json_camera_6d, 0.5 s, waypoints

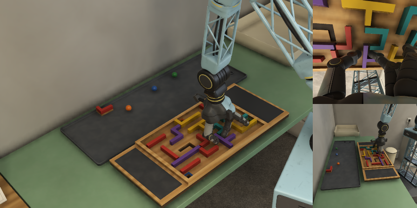R 228 115 1731, 15 76 64, 74 -52 44, 19, tips 0 -21 176, 30 109 169, 0 21 178, -30 111 169. Base. Camera 1231, -7 -79 -61
{"arm": {"position": [0.228, 0.115, 1.731], "rotation": [-0.659, -0.402, 0.636, 0.736, -0.517, 0.436], "gripper": 0.019, "thumb": [0.000, -0.021, 0.176], "index": [0.030, 0.109, 0.169], "middle": [0.000, 0.021, 0.178], "ring": [-0.030, 0.111, 0.169]}, "base": [0.000, 0.000, 0.000]}

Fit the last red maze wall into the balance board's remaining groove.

{"arm": {"position": [0.213, 0.096, 1.725], "rotation": [-0.726, -0.355, 0.590, 0.671, -0.555, 0.492], "gripper": 0.018, "thumb": [0.000, -0.022, 0.176], "index": [0.030, 0.121, 0.160], "middle": [0.000, 0.020, 0.178], "ring": [-0.030, 0.116, 0.164]}, "base": [0.000, 0.000, 0.000]}
